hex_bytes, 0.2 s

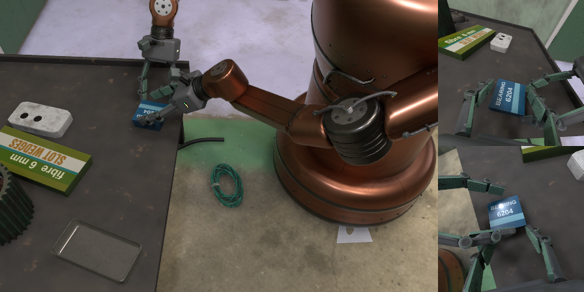R -181 838 821, -13 86 -50, -97 0 25, 75. L -190 803 763, -79 57 21, 25 0 97, 89. Camera 861, 0 79 61, 100 0 0

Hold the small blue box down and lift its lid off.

80080080080080080078A79D8068498008008005AD
